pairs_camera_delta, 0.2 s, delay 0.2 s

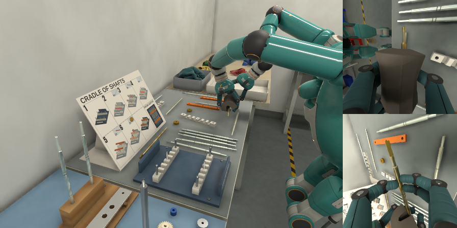R 302 -91 1180, -59 63 50, 73 69 -1, 3, tips 0 -10 128, 12 8 129, -12 12 131. L 287 -24 1082, 36 90 26, -85 20 48, 11, tips 0 14 143, 12 -14 145, -12 -13 145. Base. Camera 554, 1 -90 -43

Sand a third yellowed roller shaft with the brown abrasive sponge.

R: position x=+0 y=-1 z=+0 rotation rx=-0.4 ry=+0.3 rz=+0.3 grip=-3 thumb thumb_x=+0 thumb_y=+15 thumb_z=-11 index index_x=+0 index_y=-12 index_z=-7 middle middle_x=+0 middle_y=-19 middle_z=-14 | L: position x=+1 y=+2 z=+0 grip=-11 thumb thumb_x=+0 thumb_y=-9 thumb_z=-2 index index_x=+0 index_y=+7 index_z=-2 middle middle_x=+0 middle_y=+7 middle_z=-2 | base forward=+0 left=+0 turn_left=+0.0
